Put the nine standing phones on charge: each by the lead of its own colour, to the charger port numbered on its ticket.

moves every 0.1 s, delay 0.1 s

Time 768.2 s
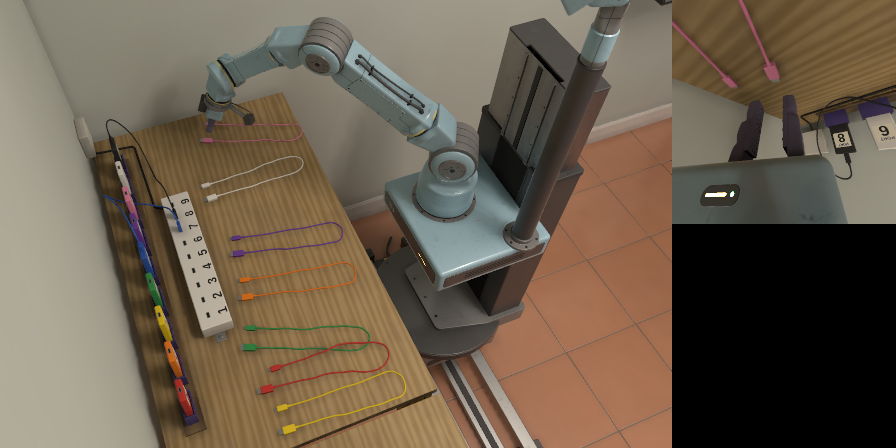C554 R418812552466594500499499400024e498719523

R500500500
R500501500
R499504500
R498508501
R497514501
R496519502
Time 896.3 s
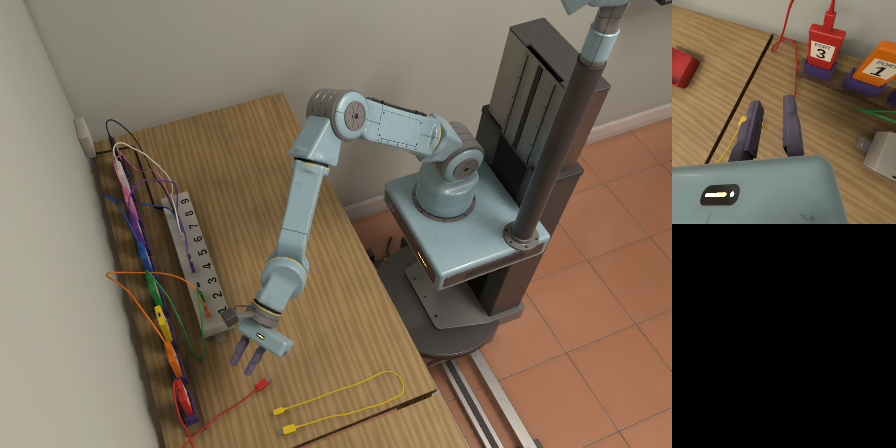C554 R456793373456557431415499553024e505719472

R514506504513487494500e529488475
R512506504513489495500e523494476
R510506505513489496500
R510509504516490495500
R508515505522492494500
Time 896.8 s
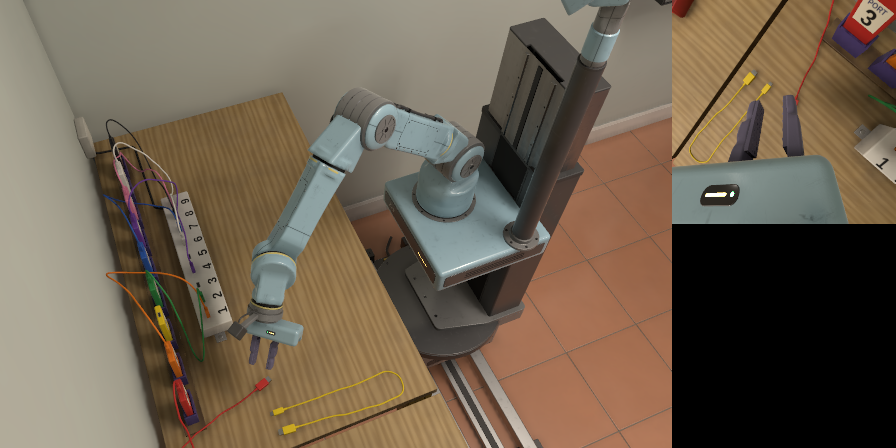C554 R465796376484578440403499526024e520714458

R507518505527494494500
R503519504527500493500
R498521503526509493500
R496523503526515493500
R495521501522519493500
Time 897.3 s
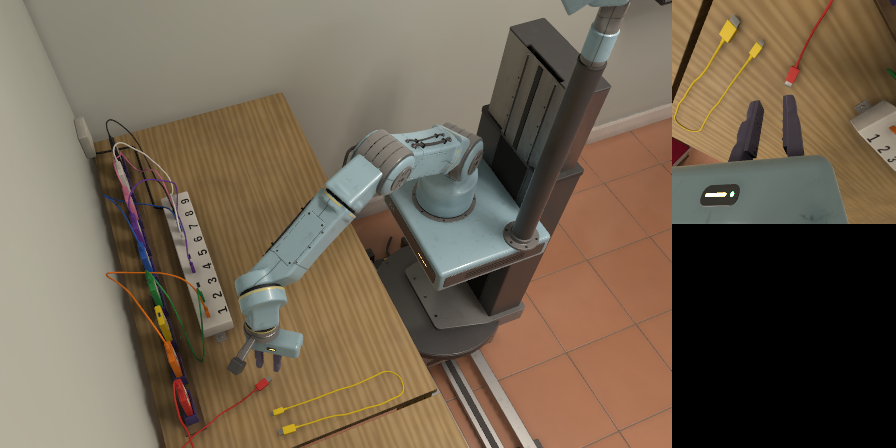C554 R467805378495598478403501525024e525725441

R493518500516521493500
R492517500513522493500
R493515499510521493500
R494513499508520494500
R495509499505516495500
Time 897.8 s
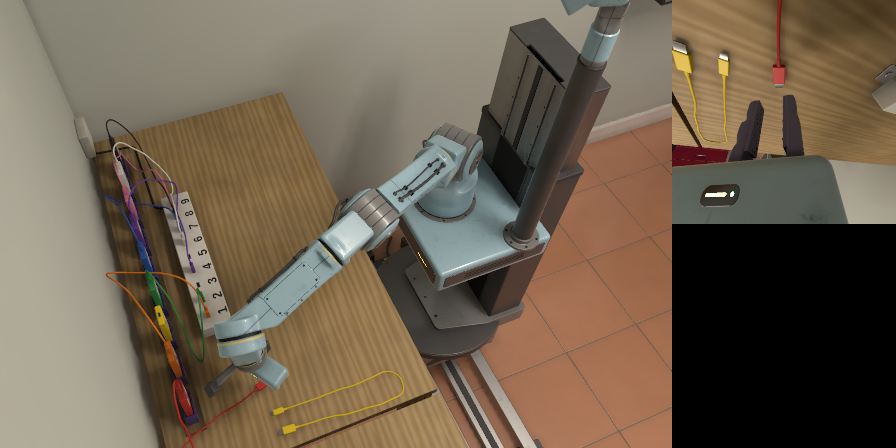C554 R463815378508599511422500563024e515757430

R497506499503510497500
R499503499501505498500
hold
hold
R500500500500500500500
